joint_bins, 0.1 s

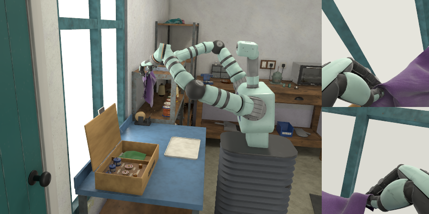R joints 150 53 -142 89 165 2 18, 646 -94 487, 39 61 -69, 89 -8 44, 0, tips 13 34 105, 18 42 106, 5 38 105. L joints 105 48 -51 71 106 -88 75, 627 77 486, 10 -40 -91, -98 9 -15, 0, tips 12 -37 102, 16 -48 105, 4 -46 104. Torso joints 249. Base. Camera 290 1589 758, 16 -95 -28, -98 -17 3

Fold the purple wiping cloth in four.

133 122 123 121 128 113 135 0 128 128 128 128 128 128 128 128 128 125 130 129 131 129 131 129 0 128 128 128 128 128 128 128 128 128 128 128 128 128
